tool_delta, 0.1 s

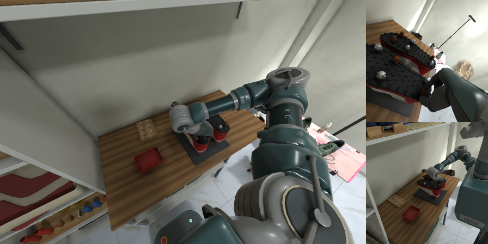R 83 492 328, 1 100 0, 91 -1 42, 8, tips 18 30 125, 16 60 126, 7 45 63, -10 42 56, -22 42 51. Base. Head -30 49. Camera 686, 0 76 65, 100 0 0

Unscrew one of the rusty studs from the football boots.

R502500498500500548508t499494500i499508500m500500502r500499502l500499501 B500500500
